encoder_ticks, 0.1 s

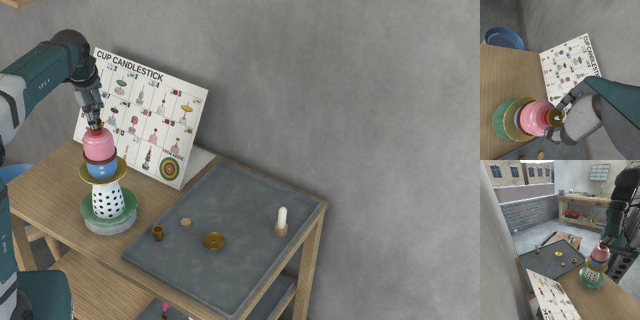R joints -73 5 92 58 -19, 197 469 321, 13 -24 -96, 2 97 -23, 22, tips 15 21 124, 15 73 126, 6 43 73. Torso joints 501. Base. Camera 422 -650 1121, 8 76 -64, 100 -9 3
1214,2109,3096,2709,1833,22,15,21,124,15,73,126,6,43,73,501,0,0,2048

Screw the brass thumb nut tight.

1188,2063,3163,2629,1546,15,15,25,125,15,67,125,6,43,74,501,0,0,2048
